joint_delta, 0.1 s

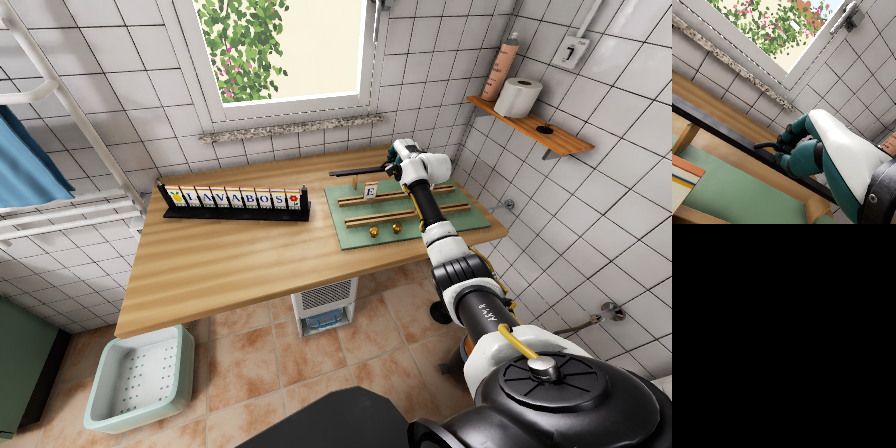R joints 38 35 64 29 -32 -1, 673 -560 95, 55 -14 -82, 79 -20 57, 0, tips 15 40 123, 23 53 125, 6 52 124, -10 40 63, -21 40 57. Torso joints 328. Base. Camera 90 -43 570, 62 -33 -72, -45 -89 2

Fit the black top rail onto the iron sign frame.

R499501504498500503500t502515494i499493497m500494497r500500498l500500498 B500500500
